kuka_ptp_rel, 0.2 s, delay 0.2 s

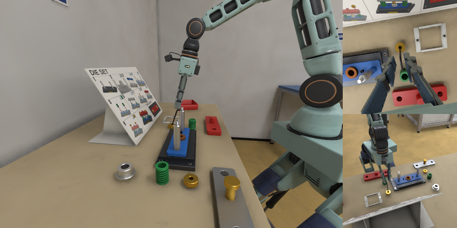R joints 57 15 42 107 -12 49 -2, 492 -166 120, 22 -5 -98, -13 -99 2, 22. Torso joints 253. Base. Camera 565 467 272, -7 -95 -30, -100 7 -1

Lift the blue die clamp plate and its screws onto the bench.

PTP_REL {A1 -2.98, A2 0.57, A3 3.23, A4 -1.70, A5 -1.35, A6 3.93, A7 -9.46}
